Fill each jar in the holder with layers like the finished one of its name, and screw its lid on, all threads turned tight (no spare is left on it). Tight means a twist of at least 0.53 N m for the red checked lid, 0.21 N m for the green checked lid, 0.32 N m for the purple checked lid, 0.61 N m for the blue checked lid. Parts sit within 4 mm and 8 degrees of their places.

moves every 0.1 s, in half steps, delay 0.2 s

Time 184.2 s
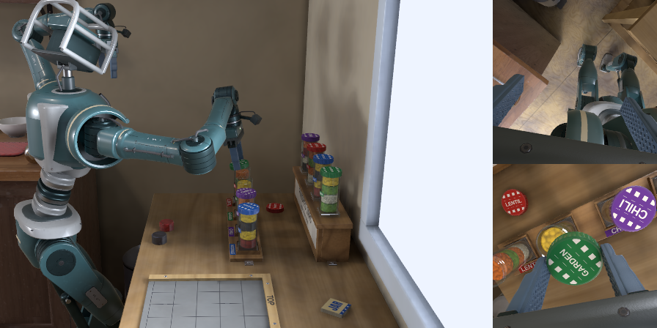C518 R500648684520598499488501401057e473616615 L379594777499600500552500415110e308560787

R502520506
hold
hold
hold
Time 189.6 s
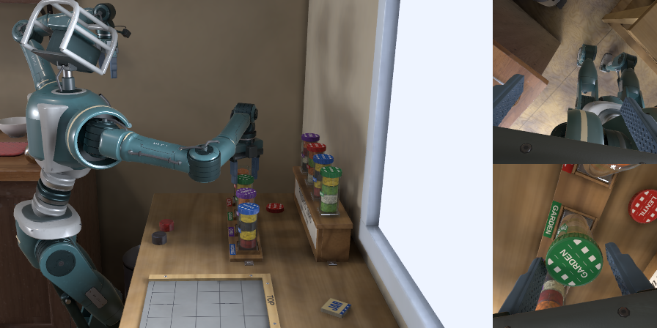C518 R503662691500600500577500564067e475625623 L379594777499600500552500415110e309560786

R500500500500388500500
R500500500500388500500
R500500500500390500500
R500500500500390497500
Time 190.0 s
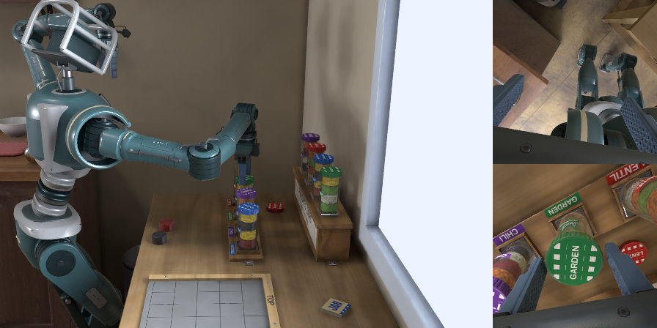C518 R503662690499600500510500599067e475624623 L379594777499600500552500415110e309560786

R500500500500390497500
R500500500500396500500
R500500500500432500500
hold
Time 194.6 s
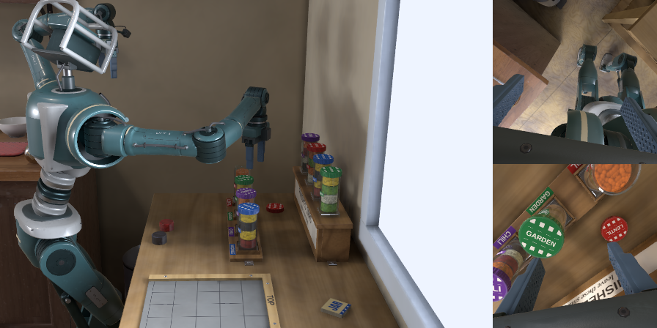C518 R512651698499600500538500593072e479615633 L379594777499600500552500415110e308560787

R522504518502422499500
R522506518500422500500
R521508517499424498500
R519510518500424497500
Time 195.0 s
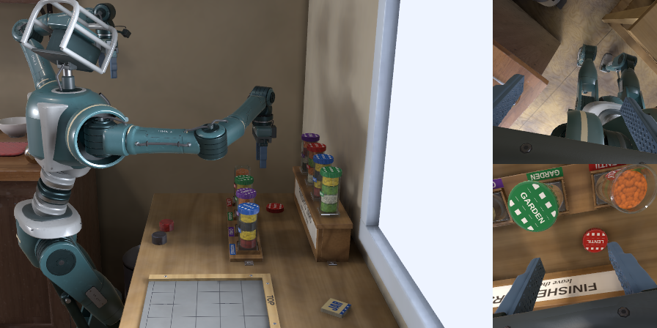C518 R517652701500600500482500598072e479614639 L379594777500600500552500415110e308560787

R518512516502422499500
R518516513500422500500
R516520513499422498500
R514522512499422498500
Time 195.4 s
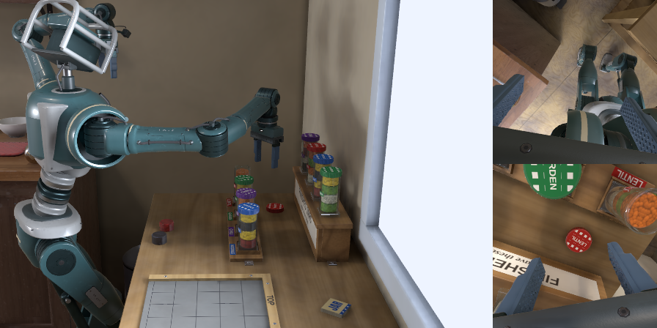C518 R521654705500600500433500574072e480614644 L379594777500600500552500415110e308560787

R514522512500422500500
R513522510500424500500
R510524510502424499500
R509524508500422497500
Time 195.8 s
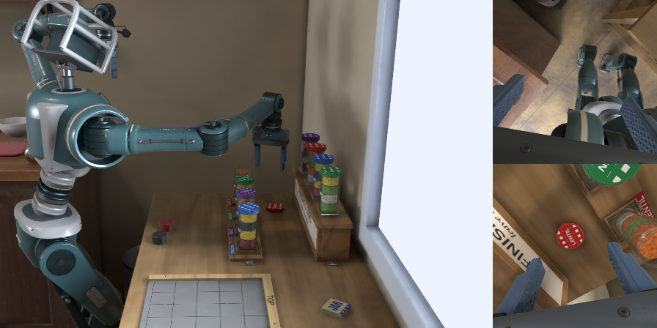C518 R524658707499600500404499527072e480615648 L379594777499600500552500415110e308560787

R508524507499422498500
R508526507500422500500
R508528507500424500500
R507528505500424500500
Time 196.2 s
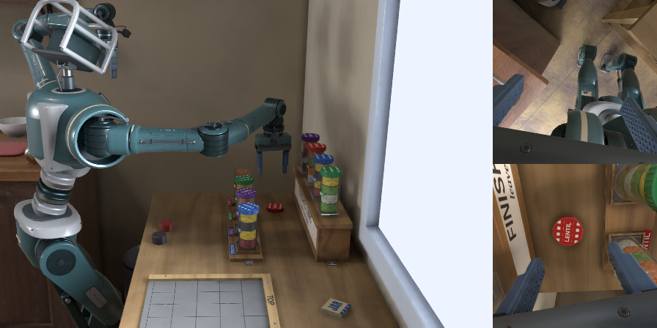C518 R526663709500600499404500472072e480617651 L379594777499600500552500415110e308560787

R505526503500422497500
R505526503502422499500
R505528503500422500500
R504528505500424500500
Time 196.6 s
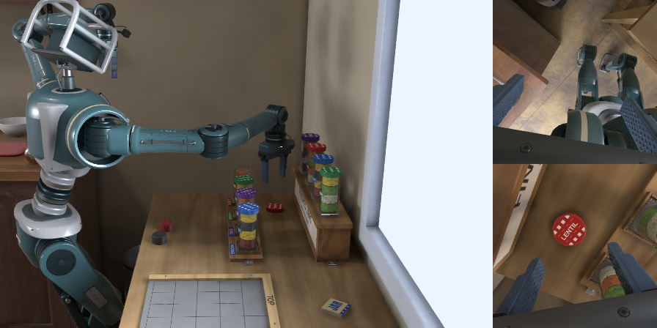C518 R527669710500600500433500426072e480619652 L379594777499600500552500415110e308560787

R503528503499424498500
R503526503499422498500
R503528503500422500500
R501528502500424500500
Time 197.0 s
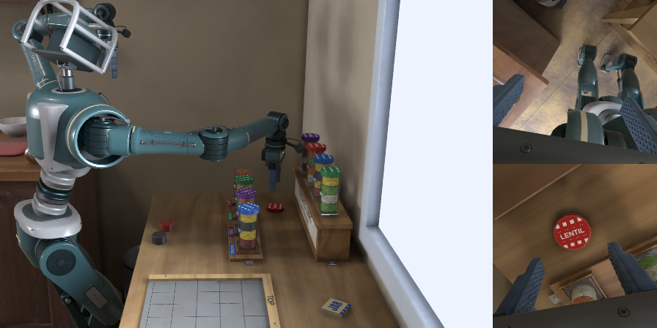C518 R528675711500600500483500402072e480621654 L379594777499600500552500415110e308560787

R501532502502434499500
R503536500502452499500
R503540500500474500500
R501540502
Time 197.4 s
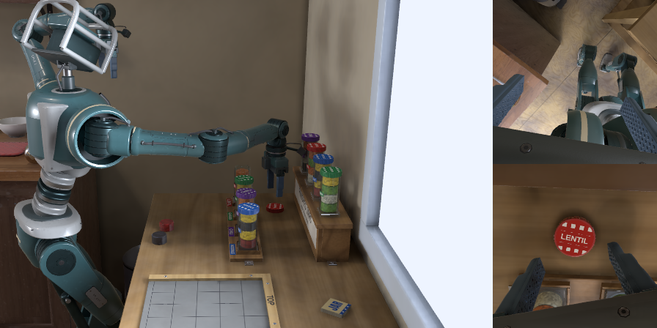C518 R529681711499600500535500406072e479623655 L379594777499600500552500415110e308560787

R500530500499498498500
R500516500
hold
hold
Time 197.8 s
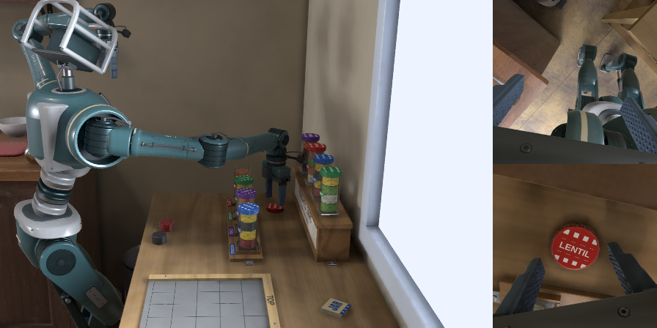C518 R529689711500600500546500411072e479627656 L379594777499600500552500415110e308560787

R500498500
hold
hold
R500498500
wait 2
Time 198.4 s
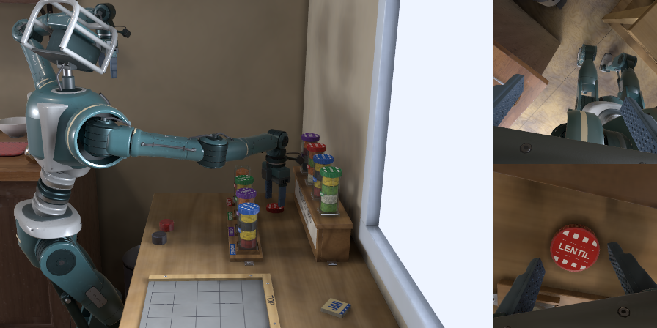C518 R529689711500600500546500411072e479627656 L379594777499600500552500415110e308560787

hold
R502516499
R503530500
R503534500
R501526502
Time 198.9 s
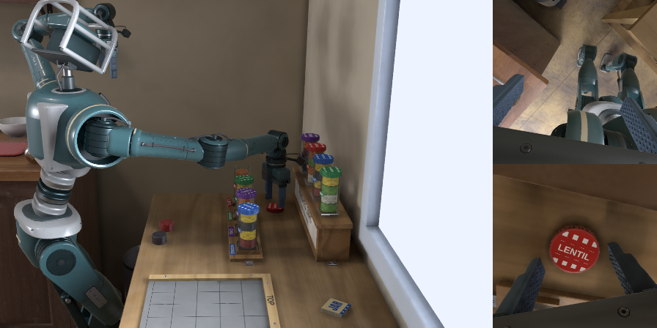C518 R529691711500600500546500411072e479627656 L379594777500600500552500415110e308560787

hold
R500504500
hold
hold
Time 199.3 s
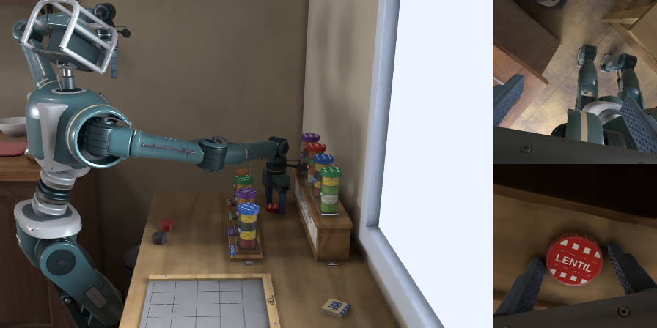C518 R529695711500600500546500411072e478630657 L379594777499600500552500415110e308560787

hold
hold
R500502500
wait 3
R500500500500500500460
R500500500500500500460
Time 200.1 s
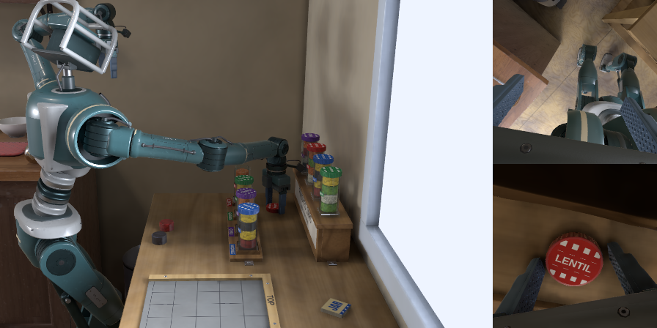C518 R529695711500600500546500411072e478630657 L379594777499600500552500415110e308560787

R500500500500500500460
R500500500500500500460
R500500500500500500490
R500500500500500500490
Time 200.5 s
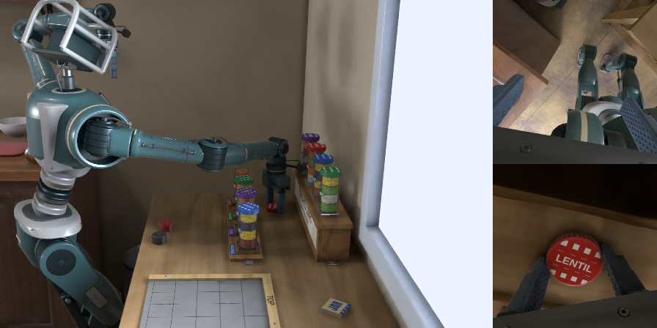C518 R529695711500600500546500411058e478630657 L379594777499600500552500415110e308560787

R500486500500500500490
R500464500502500499500
R498434501502502496500
R496408501503504495500
R490390503504504492500
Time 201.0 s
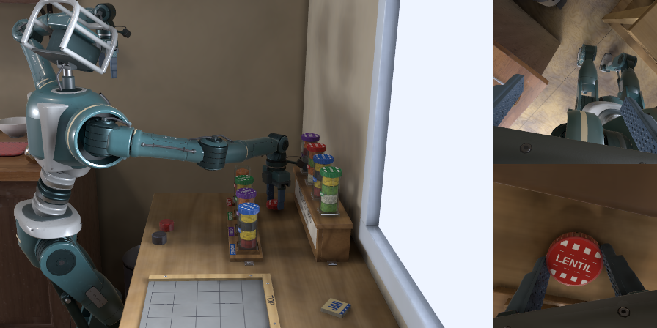C518 R529691711501600500546500411058e479628656 L379594777499600500552500415110e308560787

R483386504505504491500
R472390507505504491500
R460394511504504492500
R441408516504504492500
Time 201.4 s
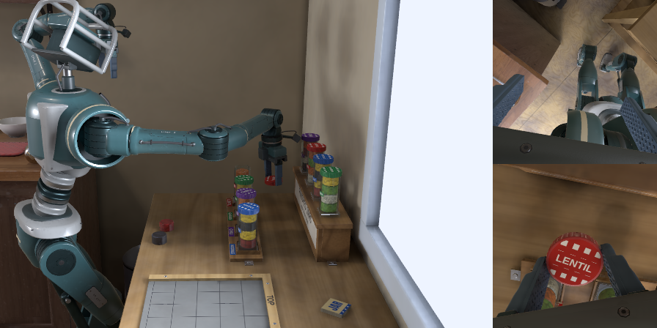C518 R527668712508600504543500410058e480619650 L379594777499600500552500415110e308560787

R422428521504504492500
R412456524504504492500
R412486524504504492500
R428510519503504495500
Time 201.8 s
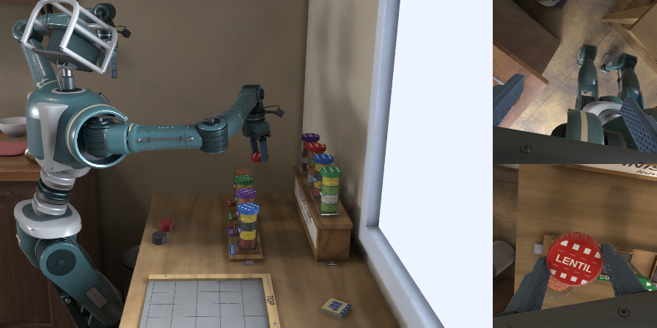C518 R514650716515599506540500409058e480612644 L379594777499600500552500415110e308560787

R456526512503502497500
R481526505
hold
hold
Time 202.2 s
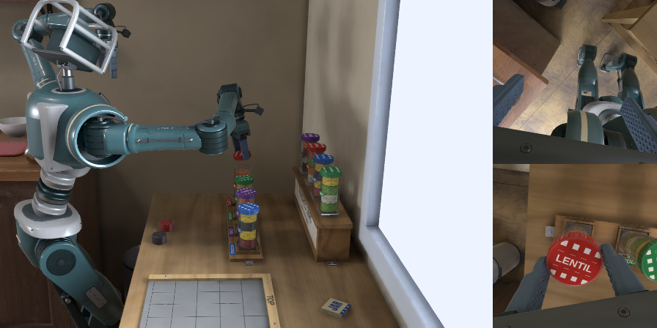C518 R501652720519598508538500408058e480612643 L379594777499600500552500415110e308560787

hold
R500518503
R500534503499500498500
R498536501
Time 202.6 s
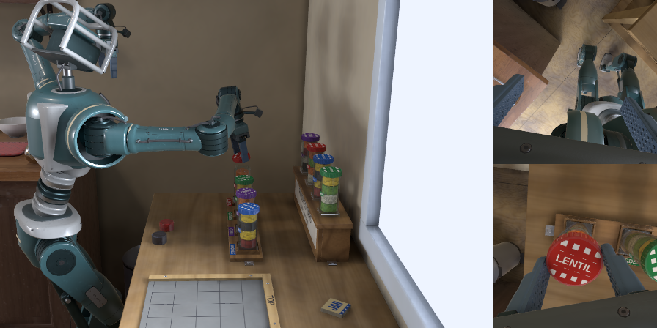C518 R501653720519598508538501408058e480613642 L379594777499600500552500415110e308560787

R501524502
R507512502
R508504504500500503500
R505502503494500512500
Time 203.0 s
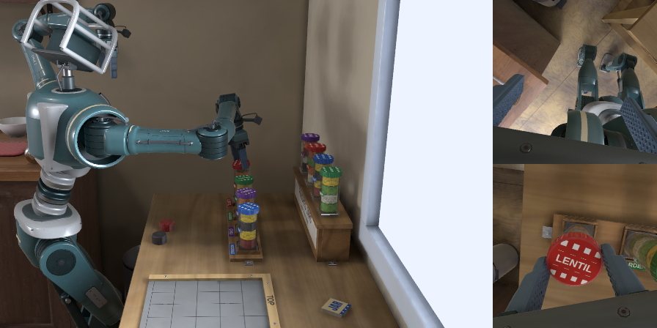C518 R501660720519598508538500408058e480616642 L379594777500600500552500415110e308560787

R504502502491500520500
R501504502490500523500
R498504501492500522500
R497502500494500515500
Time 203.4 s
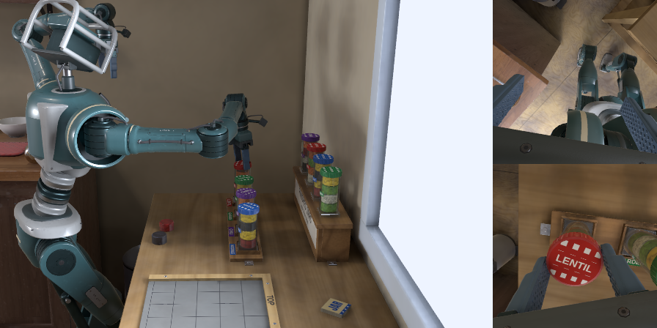C518 R502660721509600503538499408058e480616646 L379594777500600500552500415110e308560787

hold
R500500500
hold
hold
R500504500
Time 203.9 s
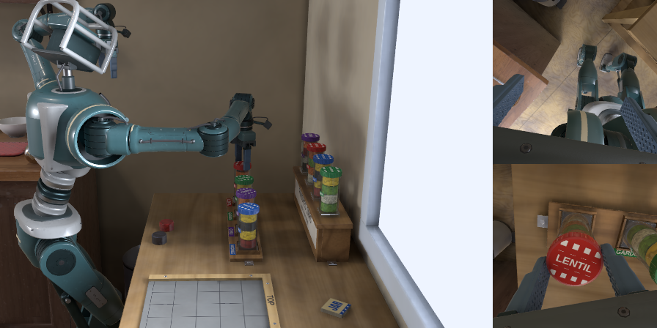C518 R502661721500600500538500408058e480616649 L379594777499600500552500415110e308560787

R500508500500508500500
R500508500501546502500
R501504502501588502500
R501502502501608502500
R501502502501612502500
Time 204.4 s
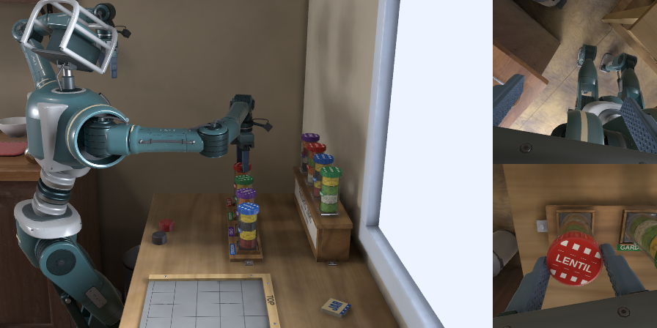C518 R502662720500600500518500402058e480617649 L379594777499600500552500415110e308560787

R501502502503614500500e500496497 Le500502500
R501502502503616500500
R501502502503614500500
R501502502503614500500
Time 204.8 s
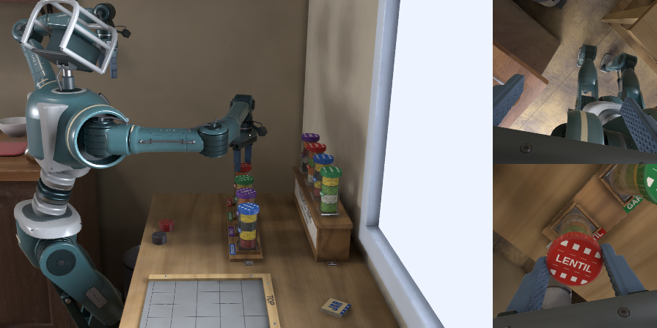C518 R502662720500600499441499419058e480617650 L379594777500600500552500415110e308560787

R501502502503614500500
R501502502503614500500
R501502502502614499500
R501502502502614499500
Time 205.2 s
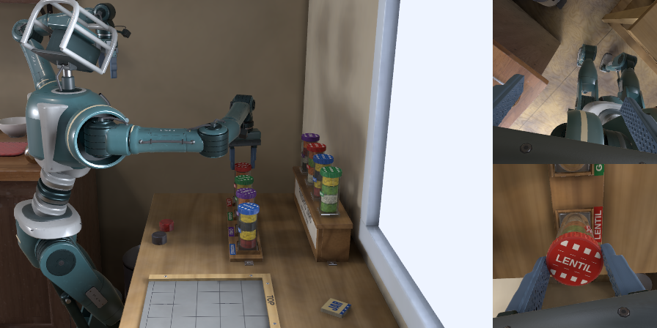C518 R502662720500600499401500488058e480617650 L379594777500600500552500415110e308560787

R501502502503614500500
R501502502503614500500
R501502502503616500500
R500502503503614500500
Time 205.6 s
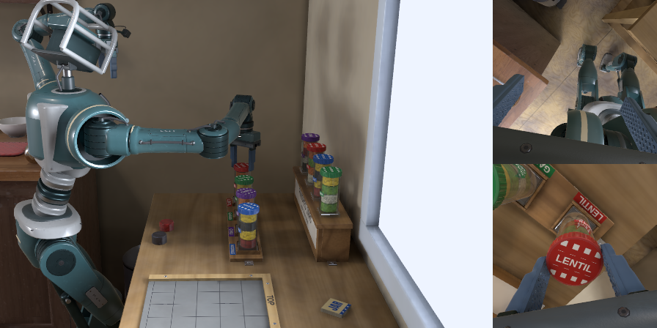C518 R502662720500600499423500564058e480618650 L379594777500600500552500415110e308560787

R500502503503614500500
R500502503503614500500
R501502502503614500500
R501502502503606500500
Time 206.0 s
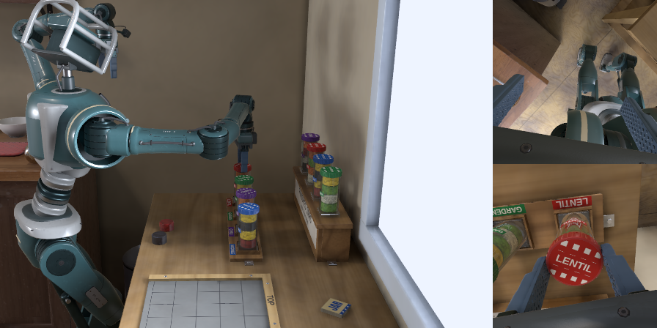C518 R502662720500600499495501600058e480618650 L379594777499600500552500415110e308560787

R501502502503570500500
hold
hold
hold
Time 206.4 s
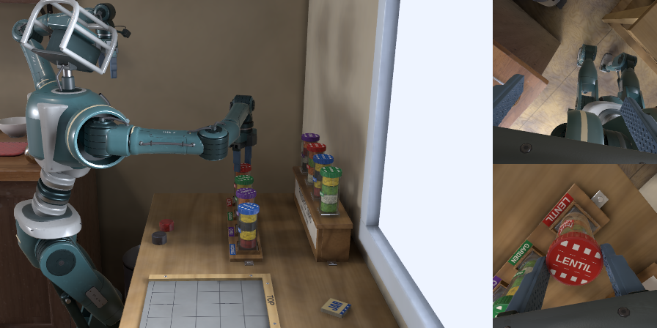C518 R502662720500600498553501585058e480619650 L379594777500600500552500415110e308560787

R501502502504500499510
hold
hold
hold
R500500500500480500500
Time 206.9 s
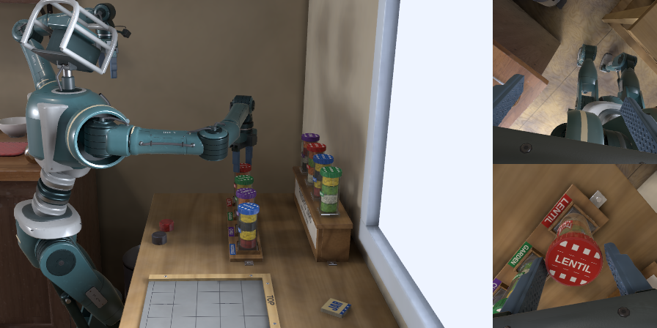C518 R502663721500600500553500585068e480619650 L379594777499600500552500415110e308560787

R500500500500446500500
R500500500499418498500
R500500500499408498500
R500500500499406498500
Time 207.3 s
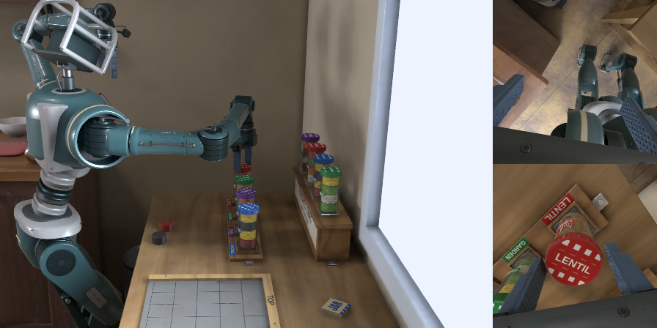C518 R502663721500600500538500592068e480619649 L379594777499600500552500415110e308560787

R500500500500406500500
R500500500500408500500
R500500500500408500500
R500500500499408498500
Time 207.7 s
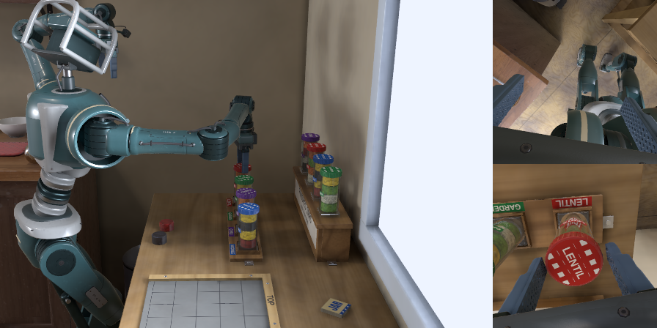C518 R502663721500600500472500596068e480619649 L379594777499600500552500415110e308560787

R500500500499408498500
R500500500500426500500
R500500500500462500500
hold
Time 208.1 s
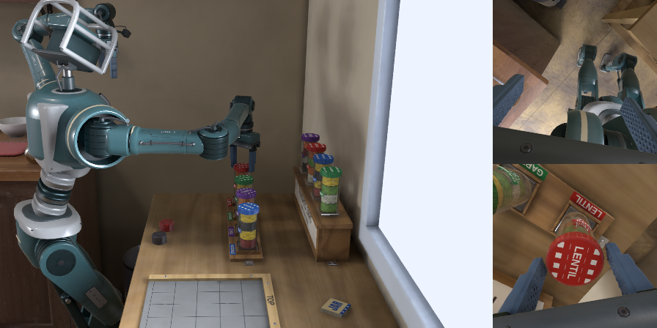C518 R502663720500600500419500559068e480618649 L379594777499600500552500415110e308560787

hold
R500498500500500500460
R500498500500500500460
R500500500500500500460
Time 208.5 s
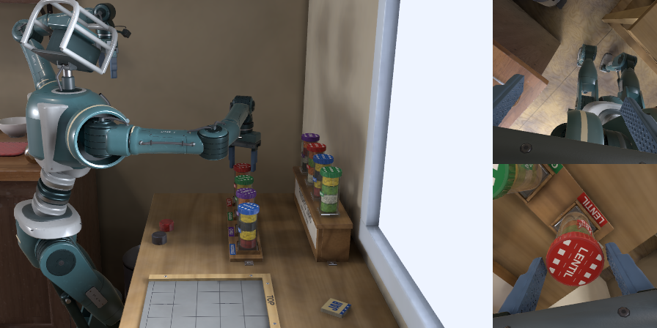C518 R502663720500600500410500544068e480618649 L379594777499600500552500415110e308560787

R500500500500500500490
R500500500500508500490
R500500500500546500490e501492502
R500502500501588502500
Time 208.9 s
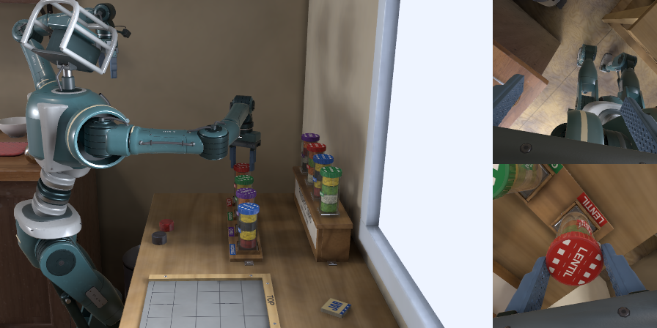C518 R502663721500600500410500544058e480618649 L379594777500600500552500415110e308560787

R500502500501610502500
R500502500501614502500
R498502501501614502500
R500502503501614502500
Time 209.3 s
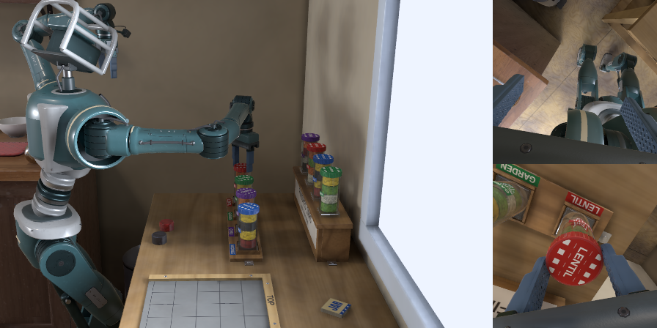C518 R502663720500600500444501583058e480618649 L379594777500600500552500415110e309560787

R500502503503616500500
R500502503503616500500
R500502503504614502500
R500502503506610501500
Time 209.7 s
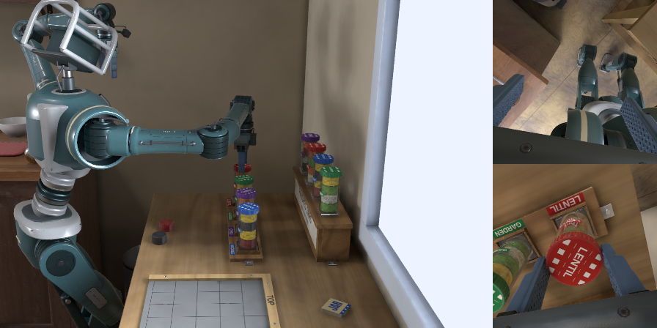C518 R502663720500600498523501597058e480618650 L379594777499600500552500415110e309560787

R500502503504590499500
R503502503504568499500
R503502503502540499500
R503502503502520499500
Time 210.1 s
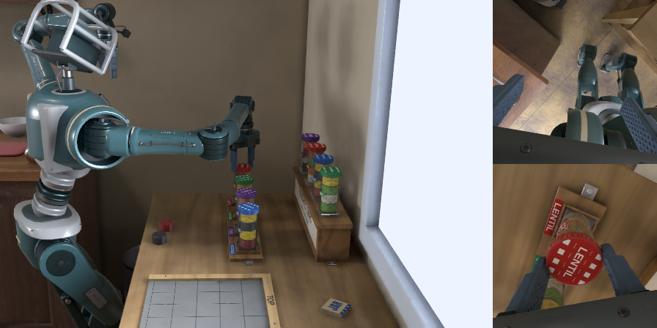C518 R501663720500600499582501557058e480619650 L379594776499600500552500415110e309560787

hold
hold
R500500500500500500500
hold
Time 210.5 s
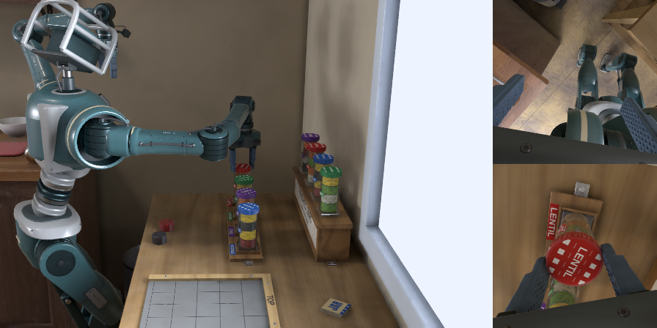C518 R501663720499600499590501544058e480619650 L379594777500600500552500415110e309560787

hold
hold
R500500500500500500515
hold
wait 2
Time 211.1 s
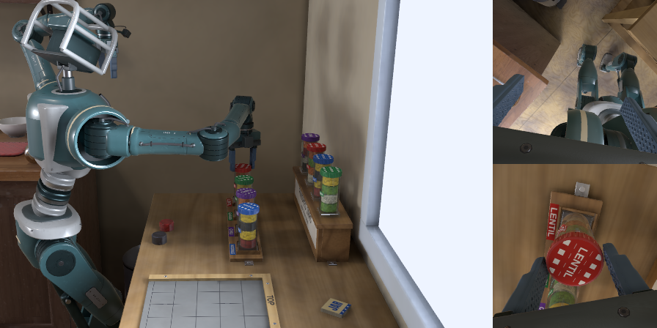C518 R501663720499600499590501544067e480619650 L379594777499600500552500415110e309560787

hold
R500484500502506499500
R498462501
R489442496502496499500
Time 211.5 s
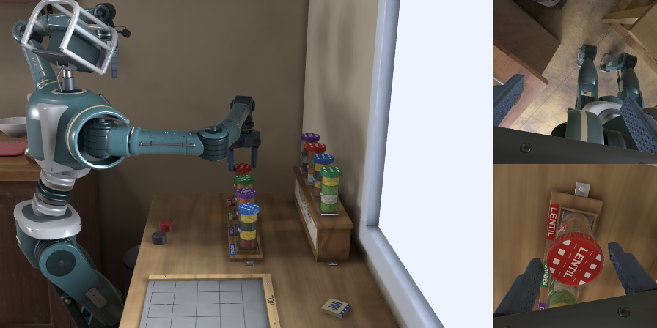C518 R501663720499600499590501544073e480619650 L379594777499600500552500415110e309560787

R477436488500480500500e500464490
R468442479500458500500e498456476
R460454476500440500500e497460467
R453470471500430500500e496464463
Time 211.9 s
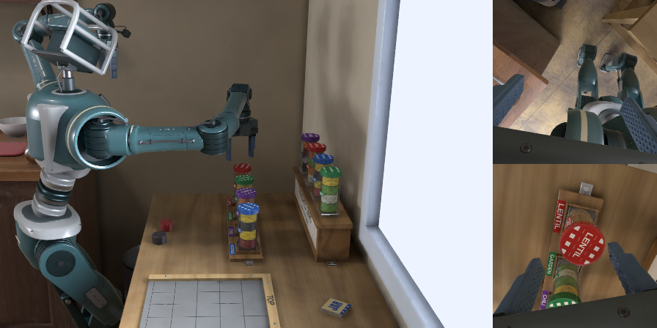C518 R499651719500600500586500550073e480614649 L379594777499600500552500415110e309560786

R448484467500428500500
R447492466500426500500
R447500466498428501500
R445504467498442501500
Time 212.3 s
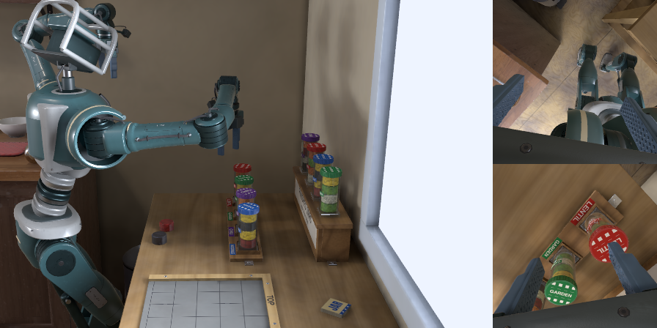C518 R489645713500600501551499586073e479607641 L379594777499600500552500415110e309560787

R447506468498460501500
R455506472500478500500
R465504479
R480504488
